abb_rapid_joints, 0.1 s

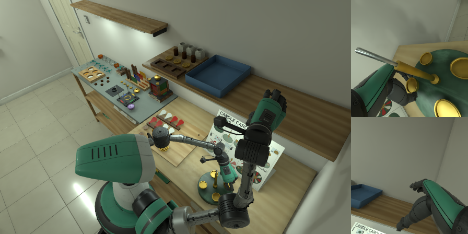R joints 128 39 -19 73 62 -96 25, 465 -303 676, 63 44 -64, 73 -5 68, 96, tips 15 -12 123, 21 106 124, 4 106 125, -13 107 122, -28 104 102. L joints 97 -8 -87 57 112 -63 -65, 483 -234 57, 17 -9 -98, 50 87 0, 39, tips 15 -19 124, 24 -73 125, 6 -74 125, -10 -42 56, -22 -42 51. Torso joints 192. Base. Camera -23 -514 1133, 43 58 -70, 75 -66 -9
T_ROB_R: MoveAbsJ [127.8,39.1,-19.2,73.2,62.4,-96.2,24.6], vmax, fine, tool0;
T_ROB_R: g_MoveTo 96.0;
T_ROB_R: Set_thumb [15.0,-12.0,123.1];
T_ROB_R: Set_index [21.1,105.7,124.2];
T_ROB_R: Set_middle [4.0,106.4,125.3];
T_ROB_R: Set_ring [-12.5,106.7,121.6];
T_ROB_R: Set_little [-28.2,104.4,102.2];
T_ROB_L: MoveAbsJ [97.1,-7.9,-86.7,57.0,111.8,-63.3,-65.2], vmax, fine, tool0;
T_ROB_L: g_MoveTo 39.1;
T_ROB_L: Set_thumb [15.2,-19.4,124.3];
T_ROB_L: Set_index [23.9,-73.3,125.0];
T_ROB_L: Set_middle [6.2,-73.8,124.9];
T_ROB_L: Set_ring [-10.0,-42.3,56.0];
T_ROB_L: Set_little [-21.7,-41.6,50.7];
Set_torso [192.2];
Set_base [0.0,0.0,0.0];

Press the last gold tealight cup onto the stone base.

T_ROB_R: Set_index [21.1,105.6,124.3];
T_ROB_R: Set_middle [3.9,106.3,125.3];
T_ROB_R: Set_ring [-12.6,106.7,121.6];
T_ROB_L: MoveAbsJ [96.5,-9.3,-86.2,53.9,112.7,-64.9,-66.4], vmax, fine, tool0;
T_ROB_L: g_MoveTo 24.2;
T_ROB_L: Set_thumb [16.5,-36.7,120.3];
T_ROB_L: Set_index [22.8,-64.4,123.1];
T_ROB_L: Set_middle [6.1,-64.8,122.3];
T_ROB_L: Set_ring [-10.4,-41.8,56.6];
T_ROB_L: Set_little [-21.3,-41.6,50.6];
Set_base [0.0,-0.1,0.0];
